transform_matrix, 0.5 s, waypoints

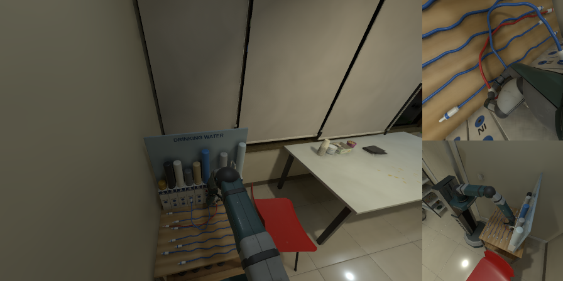R 637 -1 831, 25 -58 -78, -9 78 -61, 0, tips 19 36 106, 18 58 107, 7 45 63. Camera 27 156 1775, 83 -16 -54, -19 -98 0
matrix: -0.964 -0.094 0.249 0.637 -0.226 0.783 -0.579 -0.001 -0.141 -0.615 -0.776 0.831; gripper: 0.000; thumb: 0.019 0.036 0.106; index: 0.018 0.058 0.107; middle: 0.007 0.045 0.063

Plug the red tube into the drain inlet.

matrix: -0.964 -0.093 0.249 0.642 -0.225 0.784 -0.578 -0.001 -0.142 -0.614 -0.777 0.831; thumb: 0.020 0.053 0.095; index: 0.022 0.041 0.097
